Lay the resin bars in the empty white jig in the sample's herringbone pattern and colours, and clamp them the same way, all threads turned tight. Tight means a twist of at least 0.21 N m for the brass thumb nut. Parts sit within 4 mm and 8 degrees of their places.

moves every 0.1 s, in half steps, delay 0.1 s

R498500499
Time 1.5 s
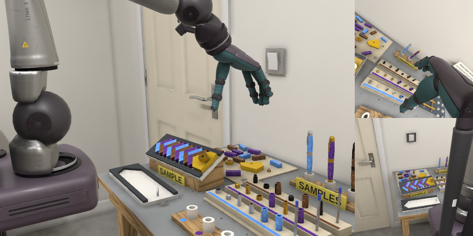C512 R532537459500600500589500545096t515488623i521606624m504606625r487607622l472604602e428450443

B500502499
B498506496
R498498499 B497513492
B495520488
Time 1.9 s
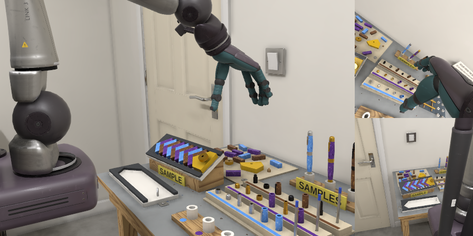C512 R531537460500600500590500544096t515488623i521606624m504606625r487607622l472604602e426450444

B494526484
B493532479
B492538476
B490543473
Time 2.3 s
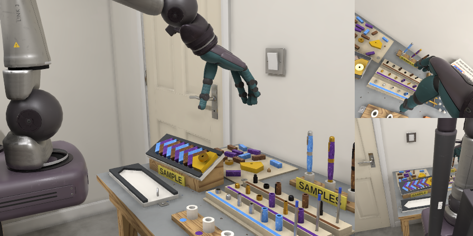C512 R524537463500600500592500538096t515488623i521606624m504606625r487607622l472604602e418450454

B489548470
B489553466
B488557463
B487560461
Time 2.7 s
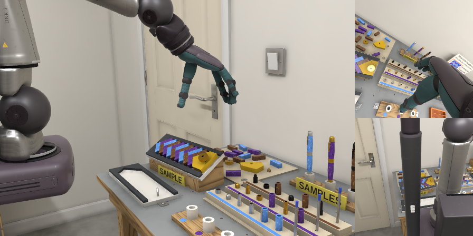C512 R512537471500600500596500529096t515488623i521606624m504606625r487607622l472604602e406450472

B487564460
B487567458
B486569456
B485571455
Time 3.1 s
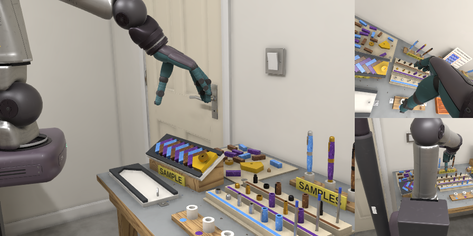C512 R498537482500600500599500517096t515488623i521606624m504606625r487607622l472604602e393450496

B485572455
B486572454
B486572454
B485571455
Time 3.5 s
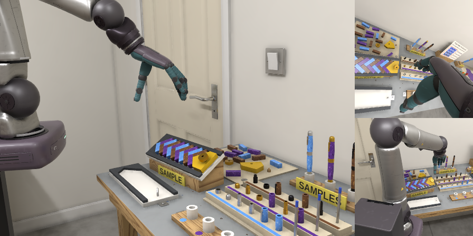C512 R484537495500600500600500503096t515488623i521606624m504606625r487607622l472604602e383450524

B485569456
B486568457
B487566458
B487562460
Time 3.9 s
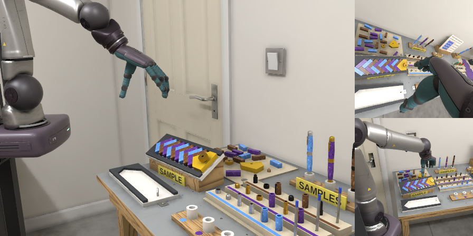C512 R473537510500600500600500490096t515488623i521606624m504606625r487607622l472604602e376450551

B488558463
B489554466
B489550468
B490545471
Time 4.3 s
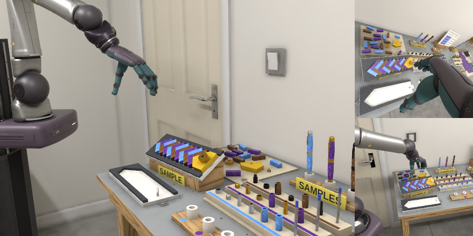C512 R466537523500600500598500480096t515488623i521606624m504606625r487607622l472604602e374450574

B491540475
B492534479
B493528482
B495522486
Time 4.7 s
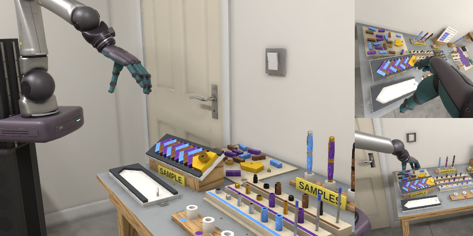C512 R462537532500600500596500473096t515488623i521606624m504606625r487607622l472604602e374450589

B497515490
B498509494
B500504496
B505507489
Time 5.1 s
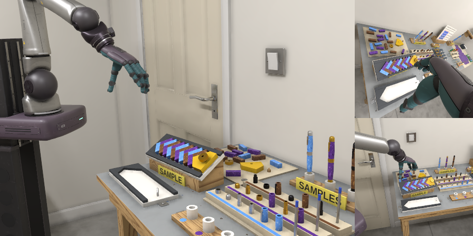C512 R461537534500600500596500471096t515488623i521606624m504606625r487607622l472604602e374450593

B513516474
B521526457
B528534445
B533539436
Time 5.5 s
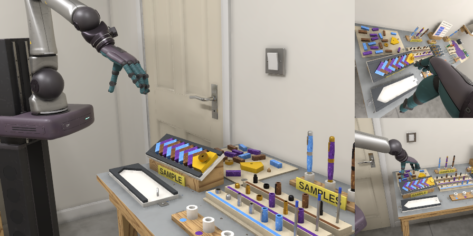C512 R463536529500600500592500460096t515488623i521606624m504606625r487607622l472604602e384450598

B536542431
B536541431
B534538435
B529533443
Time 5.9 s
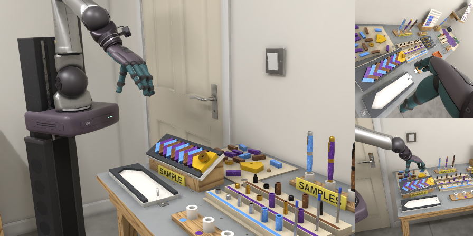C512 R468537523500600500583500444096t515488623i521606624m504606625r487607622l472604602e399450604

B522526456
B514517471
B506508487
hold
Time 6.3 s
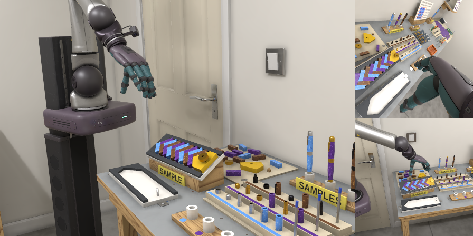C512 R470537517500600500576500435096t515488623i521606624m504606625r487607622l472604602e413450606

hold
hold
hold
hold
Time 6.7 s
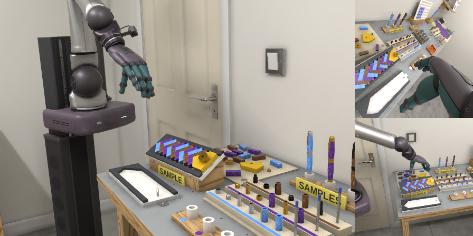C512 R469537517500600500576500435096t515488623i521606624m504606625r487607622l472604602e413450606

hold
hold
hold
R497506501e500508500
R497520501e500520500
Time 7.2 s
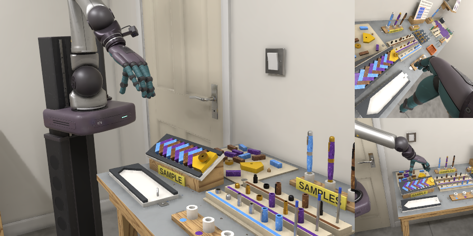C512 R469537517500600500576500435096t515488623i521606624m504606625r487607622l472604602e413450606

R497538501e500536500
R500552500e502546496
R500562500e504552495
R500560500e502552496
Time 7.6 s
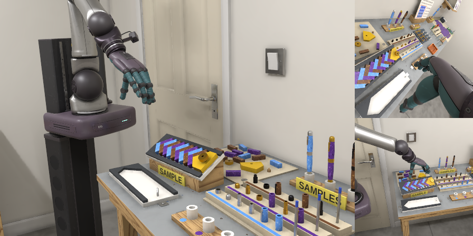C512 R469543517500600500576500435096t515488623i521606624m504606625r487607622l472604602e414457606

R497554501e500552500
R496552500e500552500
R497548501e499552502
R498550499e500552500
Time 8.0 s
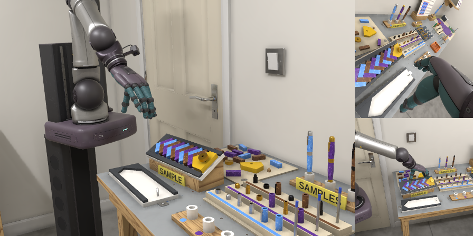C512 R469553517500600500576500435096t515488623i521606624m504606625r487607622l472604602e414466606

R500548500e500552500
R498548499e500552500
R499540502e498552506
R497526501e496538505
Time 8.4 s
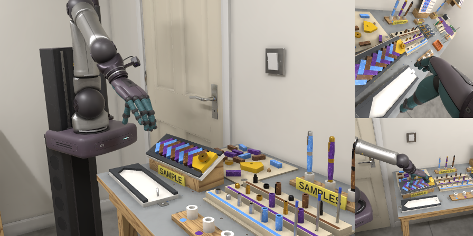C512 R469562517500600500576500435096t515488623i521606624m504606625r487607622l472604602e413475606

hold
hold
hold
R500500500
Rm500497500
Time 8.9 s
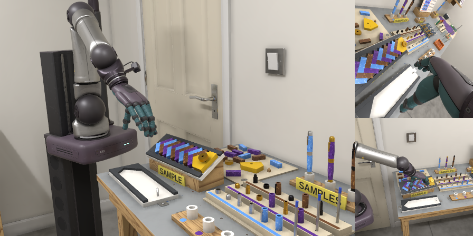C512 R469564517500600500576500435096t515488623i521606624m504606625r487607622l472604602e413478606

Ri498500500m500480498r500487501l500497502
Ri496500500m500453483r500460494l502476507
Ri495500500m502445459r502440468l506444494
Rm503463455r503451451l507441464
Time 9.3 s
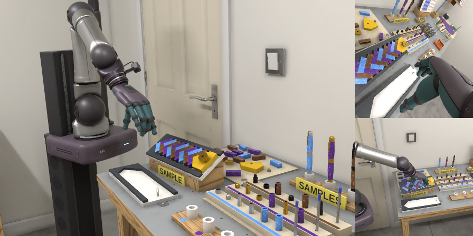C512 R469564517500600500576500435078t515488623i517606624m504557605r487562612l474573609e413478606

Ri498500500m502487469r502478455l504465454
Rr501496477l501493469
Rl500501487
Rt500502501i500498501r500501497l501501495
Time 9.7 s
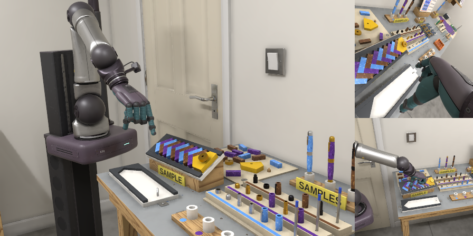C512 R469564517500600500576500435072t515488623i515605624m506544575r490540568l478539562e413478606

R530504506500490500500t500512501i500489501
R572512514500478500500i500488501
R611520520500468500500t500513501i500487500
R628524523500464500500i500488500
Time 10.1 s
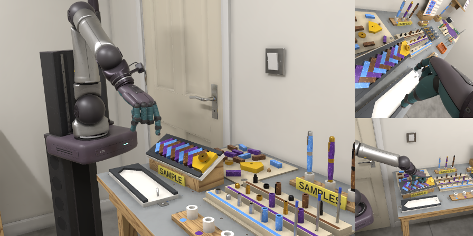C512 R479566519500600500582500443051t515501626i515592625m506544575r490540566l479539560e416478602

R633522525501462498500t500506499i500487500
R630522526501462498500t500509499i500488500
R632522527501462498500t500510500i500488500
R630522526500462500500t500510500i500488500
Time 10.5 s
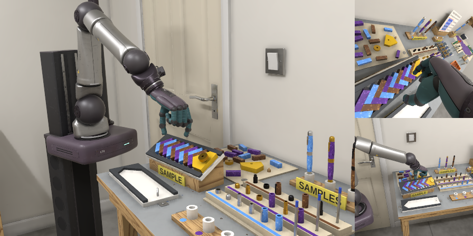C512 R502570523499600500593501463033t515511624i515575625m506544575r490540566l479539560e426480592

R630524526499462497500t500510500i500495500
R629528523499462497500t500509500i500496500
R628532523499462497500t500507500i500499500
R627538524501462498500t500510498i501486497m500500498r500500499l500500499
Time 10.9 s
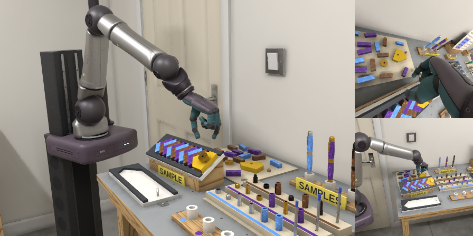C512 R525575527500600500599500485019t515522625i516569625m506544574r490540566l479539560e438485581

R624542525501464498500t500504500i500499500m499500500r500499500
R623544523501464498500t501513497i501489497m500500499r500500499l500500499
R625544524498464499500t500499500i499506501
R623546523498464499500t500497501i499505501m500500501r500500501l500500501
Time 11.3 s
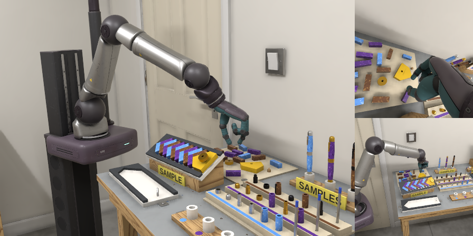C512 R547582531499600500600501507005t516532623i516560624m506544573r490540565l479539559e453495571

R620546524499464497500m500500501r500500501l500500501
R613544521501466498500
R605546519501470498500
R594550519501472498500
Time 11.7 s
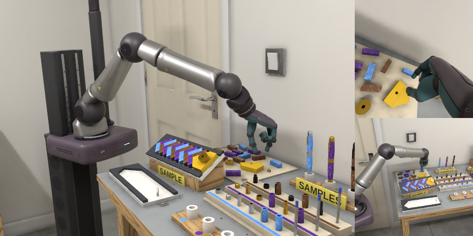C512 R567590535499600500596501527014t515526625i515566625m506544574r490540566l478539560e468511565

R568540514501480498500
R536522507
hold
hold
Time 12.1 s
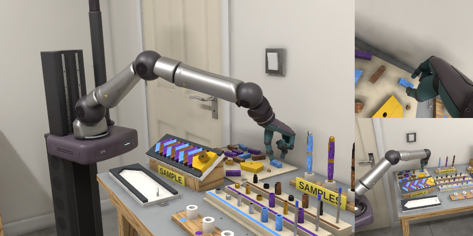C512 R576596536500600500593500536014t515526625i515566625m506544574r490540566l478539560e476522563

hold
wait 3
R496498500
R494496499
hold
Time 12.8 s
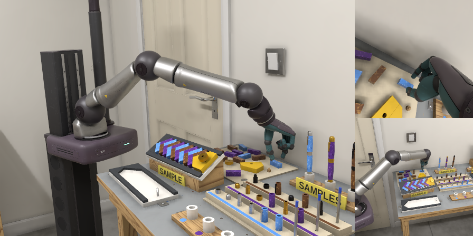C512 R576596536500600501593500536014t515526625i515566625m506544574r490540566l478539560e475522563

hold
hold
R494516504
R491532507498498499500t500507500i500496500
R491534505
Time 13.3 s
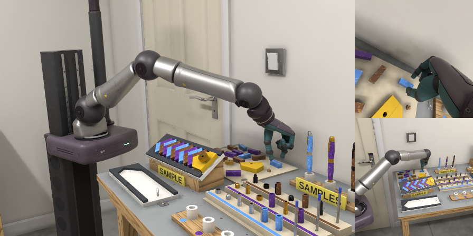C512 R576597537500600500593500536013t515527625i515566625m506544574r490540566l478539560e475522562

R495522502t500506500i500496500
Rt499505500i500495500
Rt499505500
Rt500501500i500499500
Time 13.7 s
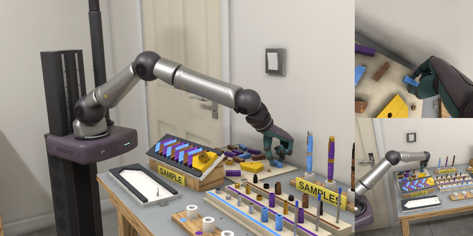C512 R575601537500600500593500536004t515534625i515561626m506544574r490540566l478539560e475522562

Rt501506498i501495498m500500499r500500499l500500499
Rt502511496i502490496m500500497r500500497l501500497
Rt501513495i502488496
R496482500m500500497r500500497l501501497
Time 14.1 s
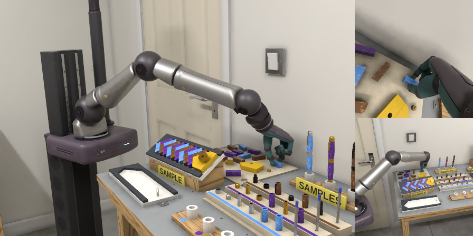C512 R575601537500600500593500536002t515535624i516560625m506544572r490540564l479539557e475522562

R496452500i502488496m500500497r500500497
R478428499m500500497r500500497l500500498
R451420498m500500497r500500497l500500498
R417426497
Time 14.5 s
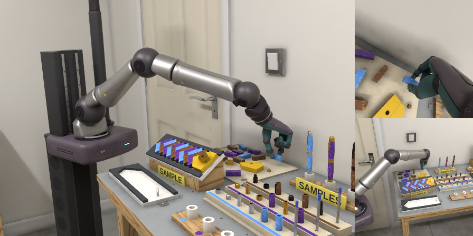C512 R572591537500600500593500536001t515536624i516561625m506544568r490540560l479540555e472517563

R388438493502502501500m500500497r500501497l500501498e419408515
R372448494e409410519
R363454493t502512496m500500497l500501498
R362456492500502500500
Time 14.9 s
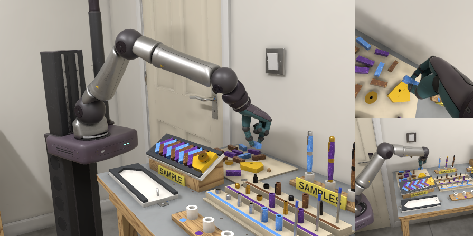C512 R555583536500600500593500536002t515536624i516561625m507544565r490541558l478541553e461504565

R362454492m500501498r500501499l500501498
R362454492499502502500
R363456495501504503500
R363458495502508501500r499502499
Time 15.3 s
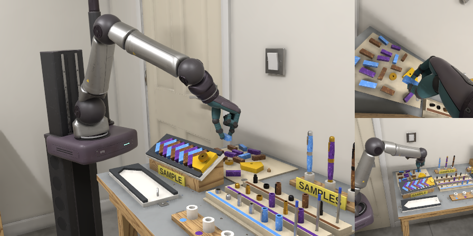C512 R529574534500600500594500534002t516536624i516561625m507545563r490542556l478542551e439489572

R361462494502516501500
R359474493500524500500
R359490493499532502500
R359510493499538502500
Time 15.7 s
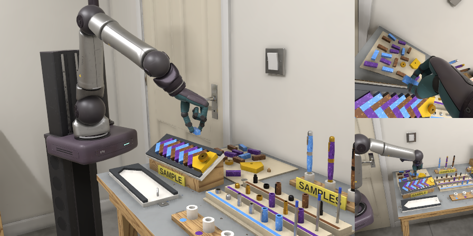C512 R505569533501600500598499522002t516536624i516561625m507545563r490543556l478542550e425482584

R362530492502542501500
R366546492502542501500
R368556493502540501500
R372562494499538502500
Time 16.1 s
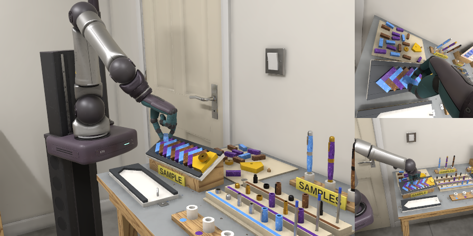C512 R482576532501600500600499497002t516536624i516561625m507545563r490543556l478542550e418479594

R378566495499536502500
R389570495499534502500
R399570496500532500500
R423558497500524500500
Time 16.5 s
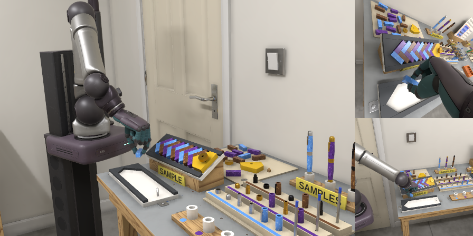C512 R463588531501600500597499477002t516536624i516561625m507545563r490543556l478542550e415478597

R452536499
hold
hold
hold
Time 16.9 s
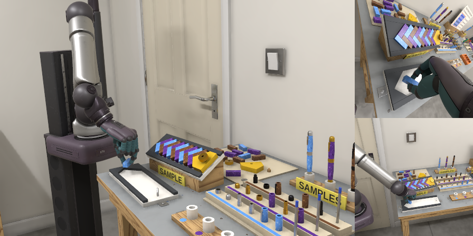C512 R457593531500600500596500471002t516536624i516561625m507545563r490543556l478542550e415479595

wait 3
R502500501
hold
R502500501
hold
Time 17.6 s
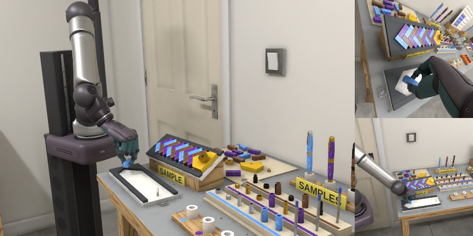C512 R457593531500600500596500471002t516536624i516561625m507545563r490543556l478542550e415479595

hold
R497514501500502500500
R497528501
R497534503
R498530506t502509497i501490497
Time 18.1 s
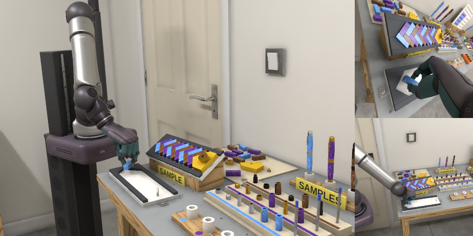C512 R457596531500600500595500470002t516536624i516561625m507545563r490543556l478542550e416479592

R499520506t500503499i500497499
R500512504t500499500i500501500
Rt500497500i500503500
Ri500503500
